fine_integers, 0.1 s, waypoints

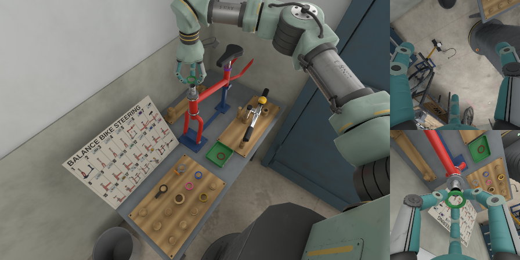R 590 -404 404, 0 1 -100, -43 90 1, 32, tips 0 -23 146, 21 13 146, -21 13 146. L 409 349 594, 0 0 -100, 0 -100 0, 142, tips 0 82 147, 71 -41 147, -71 -41 147. Base. Camera 246 47 897, 34 -45 -82, -82 -57 -3
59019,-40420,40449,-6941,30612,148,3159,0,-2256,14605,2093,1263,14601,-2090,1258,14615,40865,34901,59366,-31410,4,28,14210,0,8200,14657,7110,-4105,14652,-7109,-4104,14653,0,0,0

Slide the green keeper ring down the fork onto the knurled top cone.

59111,-40542,38906,-6920,30592,61,1731,0,-595,13828,-79,17,13406,95,-59,13420,40852,34910,59369,-31413,1,14,14210,0,8202,14656,7110,-4105,14652,-7111,-4104,14652,-52,-40,-4
